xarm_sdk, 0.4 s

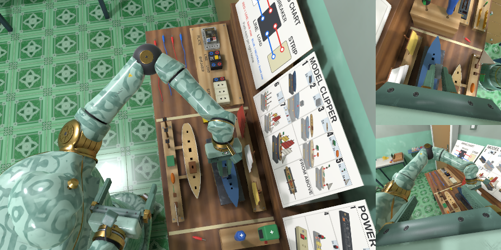R 289 97 431, 11 91 -40, 99 -7 12, 110. L 538 225 148, 13 -49 -86, -96 -29 2, 17. Base. Camera 469 -38 1225, -6 36 -93, 100 9 -3
right.set_servo_cartesian([288.8, 96.9, 430.8, 163.7, -65.4, 101.0])
right.set_gripper_position(850)
left.set_servo_cartesian([537.5, 224.6, 148.0, 178.9, -30.2, -72.9])
left.set_gripper_position(133)
base.move(0.0, 0.0, 0.0)

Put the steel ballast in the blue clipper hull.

right.set_servo_cartesian([288.6, 96.8, 430.8, 163.7, -65.4, 101.1])
left.set_servo_cartesian([553.0, 229.0, 130.3, 180.4, -30.4, -74.5])
left.set_gripper_position(0)
